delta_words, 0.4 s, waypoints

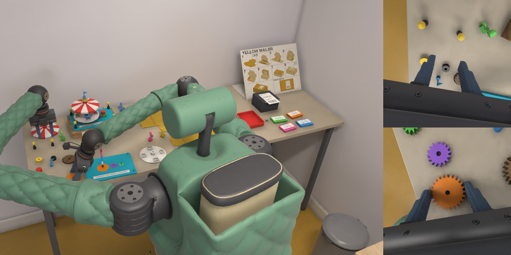R -448 1139 1195, -45 88 -14, -29 0 96, 63. L -611 1059 1375, 2 100 -5, 91 0 41, 43. Camera 1155, 4 58 82, 100 -6 0

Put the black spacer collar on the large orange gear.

R right 1 up 25 away 2 tipaway 0 close 10 L right 29 down 30 near 45 tipnear 15 ccw 19 tipright 11
